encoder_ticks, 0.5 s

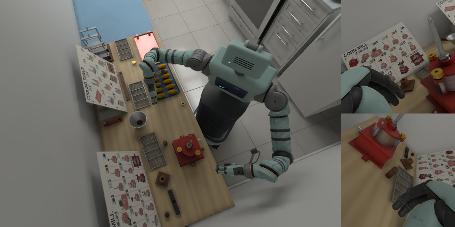R joints 16 72 32 126 129 -108 33, 413 -341 146, 1 1 -100, 78 63 2, 40, tips 13 13 104, 18 66 105, 3 65 105. L joints 59 48 -3 106 114 -101 43, 549 160 182, -5 -42 -91, -74 62 -25, 32, tips 13 -17 105, 18 -62 105, 3 -61 105. Torso joints 148. Base. Camera 743 21 1047, -31 -24 -92, -55 83 -3
2231,2871,2411,3486,3517,824,2423,40,13,13,104,18,66,105,3,65,105,2715,2589,2018,3254,3344,900,2533,32,13,-17,105,18,-62,105,3,-61,105,148,0,0,2048

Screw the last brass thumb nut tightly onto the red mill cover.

2018,2759,2671,3417,3648,665,2275,40,13,13,105,18,66,105,3,66,105,2716,2590,2017,3254,3344,899,2534,32,13,-17,105,18,-62,105,3,-61,105,147,0,0,2048
